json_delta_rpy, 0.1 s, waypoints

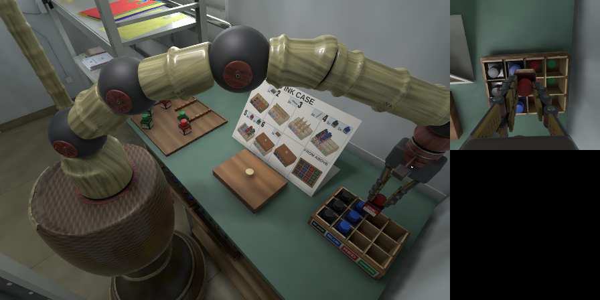R 751 -360 161, -1 1 -100, 32 -95 -1, 25. Base. Camera 231 -543 715, 23 66 -72, 94 -35 -2

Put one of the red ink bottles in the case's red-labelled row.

{"arm": {"position": {"x": 13.3, "y": -15.4, "z": -2.1}, "rotation": {"roll": -0.5, "pitch": -0.6, "yaw": 0.8}, "grip": 0.11}, "base": {"forward": 0.3, "left": -0.2, "turn_left": 0.0}}
